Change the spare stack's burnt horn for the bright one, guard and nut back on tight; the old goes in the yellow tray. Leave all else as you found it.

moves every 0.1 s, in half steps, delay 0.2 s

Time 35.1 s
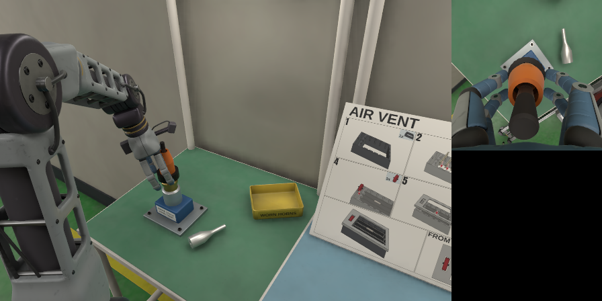C533 R452631427520598507534500406055t519465647i518536647m482534646r482466646e439529336

R501500499500486500500t500512497i500483496m500487496r500513496
R504502493500454500500t499520494i500472491m500478492r500522492
R508500488500420500500t500523493i500467489m500475491r500525491
R511500485500408500500t500526493i500464488m500480493r500520493
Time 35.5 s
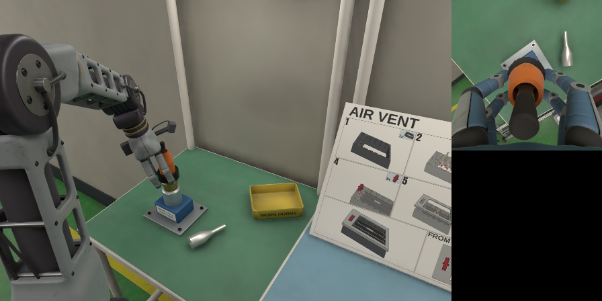C533 R452631427519598509543500410053t519466646i518535647m482524644r482476644e439529335

R512500489500408500500m500490497r500510497
R514500491499410499500m500495499r500505499
R514500494499412499500
R514500496500412500500
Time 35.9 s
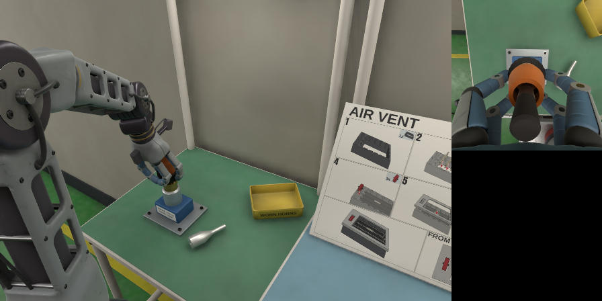C533 R454631425510598519589500455051t519467646i518534646m482506639r482494639e439528327

R514500499500412500500
R516500501499412499500
R514500505499408499500
R515500508500404500500
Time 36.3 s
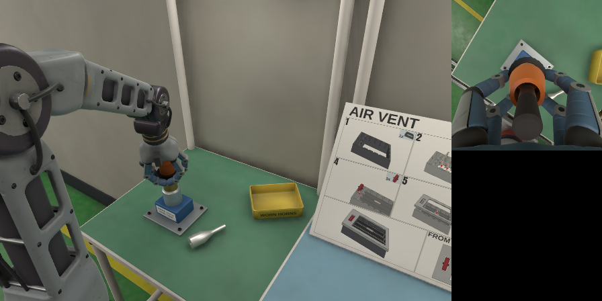C533 R457631424495598521597500525051t519468646i518535647m482506640r482494640e440528327

R515500511500398500500
R514500515499392499500
R510500519499388499500
R505500521500384500500
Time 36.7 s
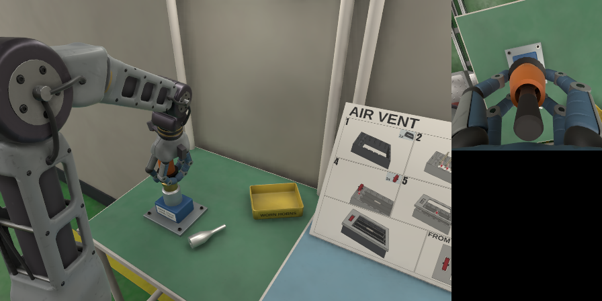C533 R460631426483598514563500578051t519468646i518535647m482506640r482494640e443529333

R503498521500382500500
R497498521500382500500
R493500520499382499500
R488500519499382499500
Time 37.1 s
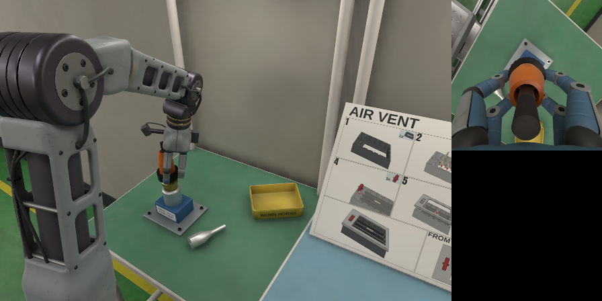C533 R461631430479598496482500598051t519467646i518534647m482506640r482494640e447531346

R484500515500382500500
R481498512500382500500
R479498508500382500500
R478498504499382499500
